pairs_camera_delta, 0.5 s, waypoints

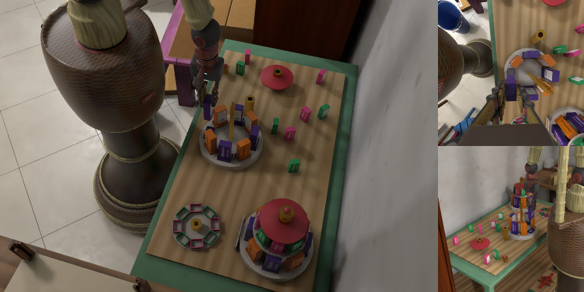R -34 -150 1279, 0 55 84, 96 23 -15, 23. Base. Camera 1986, 0 -54 -84

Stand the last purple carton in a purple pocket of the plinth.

position x=+0 y=+28 z=+44 rotation rx=+0.4 ry=+0.4 rz=-0.3 grip=-1 | base forward=+0 left=+0 turn_left=+0.0
